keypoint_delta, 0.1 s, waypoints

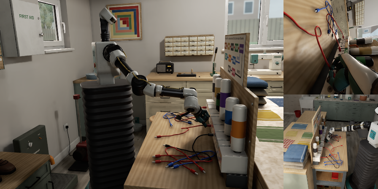R 373 517 1347, 58 81 -8, 13 0 99, 0, tips 19 43 104, 19 57 106, 6 45 63, -10 44 55, -22 42 50. Base. Camera 593, -1 22 98, 100 4 0

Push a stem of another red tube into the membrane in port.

R513494499502498497502498497t504525482i505476484m500501499r499500499l500500500 B500500500
